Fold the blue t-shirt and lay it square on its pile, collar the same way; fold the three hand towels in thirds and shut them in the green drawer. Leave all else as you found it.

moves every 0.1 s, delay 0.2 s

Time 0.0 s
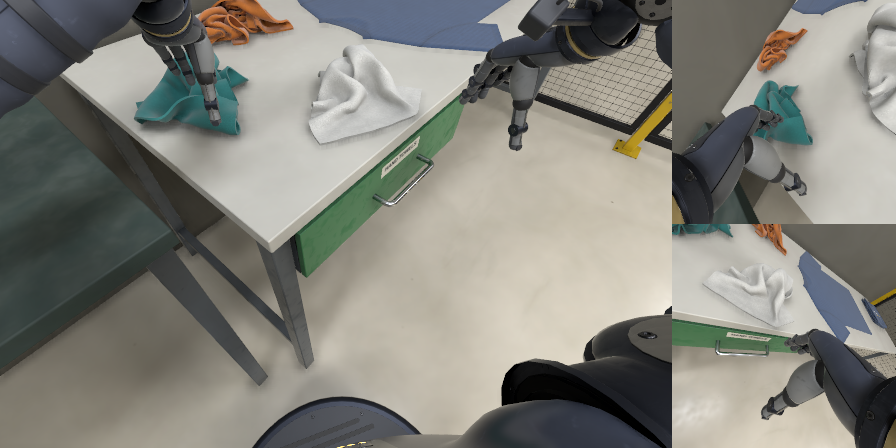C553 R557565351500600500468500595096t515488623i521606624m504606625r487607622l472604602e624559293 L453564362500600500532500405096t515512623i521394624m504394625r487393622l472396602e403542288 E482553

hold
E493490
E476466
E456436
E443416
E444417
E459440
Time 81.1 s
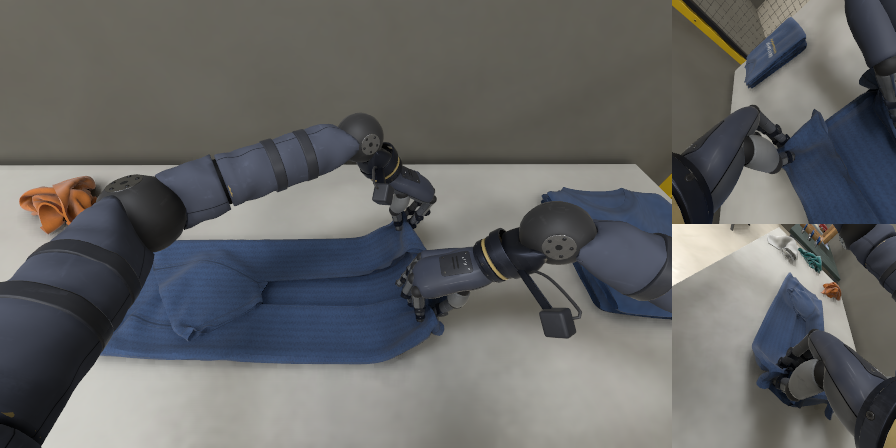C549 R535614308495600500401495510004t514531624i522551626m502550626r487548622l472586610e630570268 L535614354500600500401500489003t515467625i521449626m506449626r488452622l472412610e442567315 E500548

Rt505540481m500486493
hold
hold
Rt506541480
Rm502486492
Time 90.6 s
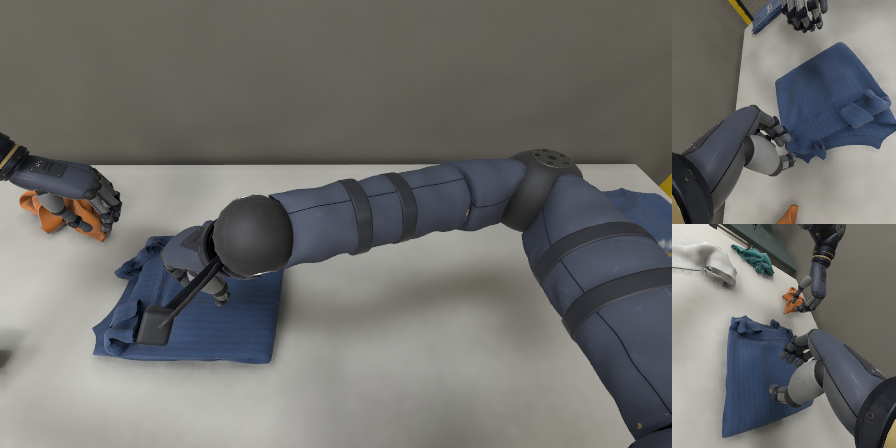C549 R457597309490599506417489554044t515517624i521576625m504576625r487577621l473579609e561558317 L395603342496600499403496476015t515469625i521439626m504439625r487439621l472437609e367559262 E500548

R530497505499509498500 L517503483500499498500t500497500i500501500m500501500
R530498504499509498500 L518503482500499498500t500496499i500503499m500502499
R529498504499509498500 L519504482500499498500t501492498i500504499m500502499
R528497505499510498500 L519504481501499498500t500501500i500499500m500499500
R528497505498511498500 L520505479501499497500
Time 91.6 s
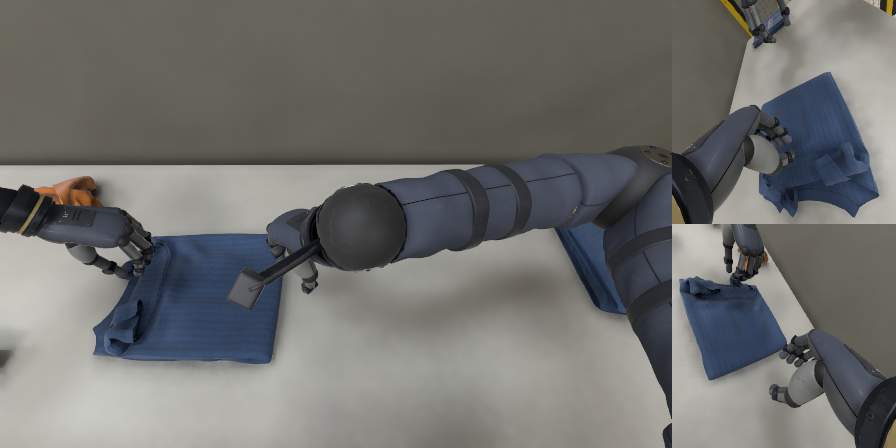C549 R488594314497600503442496581044t515517624i521576625m504576625r487577621l473579609e582555314 L416609322503600500404503473010t515466624i521441625m504440625r487439621l472438609e363554245 E500548

R526498505499512498500 L516513479500500497500
R526499506498513499500 L511515482501501497500
R526500507499513499500 L506519486501502498500
R526500507500512499500 L504522489500503498500
R525500507500512500500 L502523491500503498500
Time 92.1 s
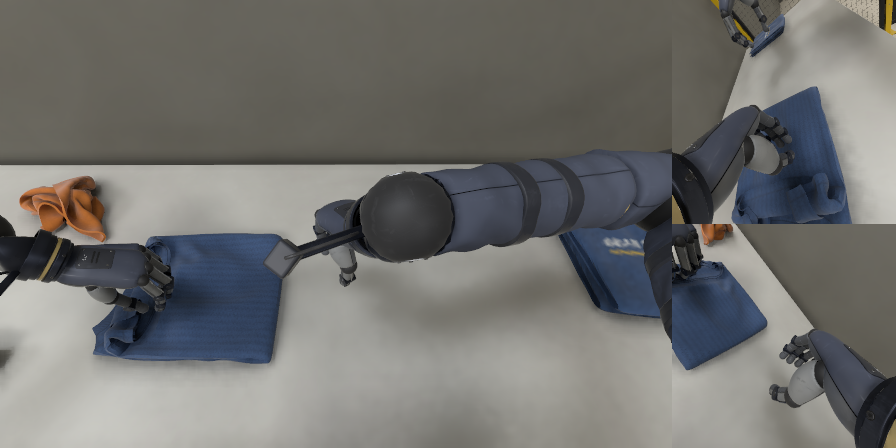C549 R502593317499600501463499593044t515517624i521576625m504576625r487577621l473579609e591553310 L426616310508600502404508473010t515466624i521441625m504440625r487439621l472438609e362551238 E500548

R522500505500512500500 L498523494500503499500
R517500502500512499500e507495497 L488517497500504500500
R513500501500513499500 L477512498500504500500
R509500501500513500500 L470506499500503502500
R506500500500512500500e496493503 L469502499499501503500
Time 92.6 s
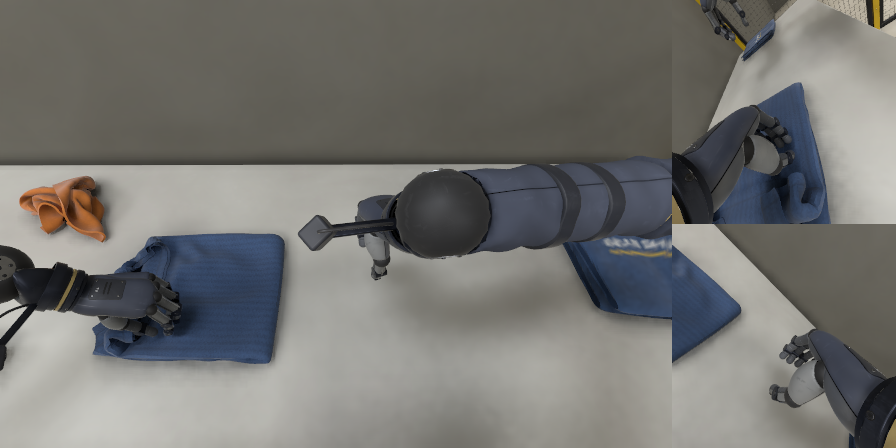C549 R515593320500600501485499599044t515517624i521576625m504576625r487577621l473579609e598553306 L425627306510599501403510479010t515466624i521441625m504440625r487439621l472438609e362552239 E500548

R505499500500511500500e494484503 L469500500499500504500
R504499500500511500500e493480503 L468501500499500504500
R502500500500511500500e492482504 L467502500499500504500
R501500500499511499500e488481504 L467501500500500503500
R500499500500511500500e489481504 L466502500500500503500
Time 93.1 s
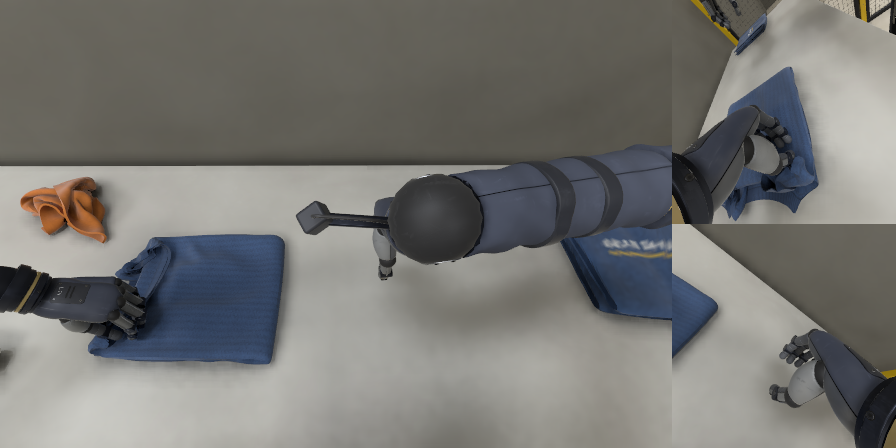C548 R518593320500600501508499600044t515517624i521576625m504576625r487577621l473579609e596547308 L408629305505600500402505482010t515466624i521441625m504440625r487439621l472438609e362549236 E500548

R500500499500510500500e488482503 L465503499499500503500t500498500i500501500r500506500l500505500
R500499500500510500500e488480502 L467503500499500503500t500494498i500503499m500501499
R500500500500511500500e488481502 L471503500499500504500t501491497i500505498m500502499
R500500500500510500500e488481501 L477498502t500502501i500499501m500500501r500496500l501496500
R500500500500499500500e501501500 L501500500500500500500i500497501m500499501
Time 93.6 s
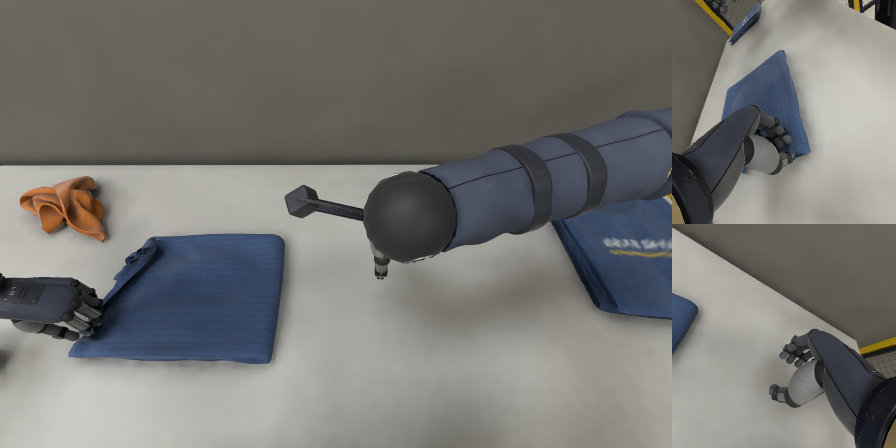C548 R519593320500600500528500596044t515517624i521576625m504576625r487577621l473579609e591537309 L389630305500600499402500482008t515464624i521442625m504440625r487444621l472442609e362548234 E500548

hold
hold
hold
hold
hold
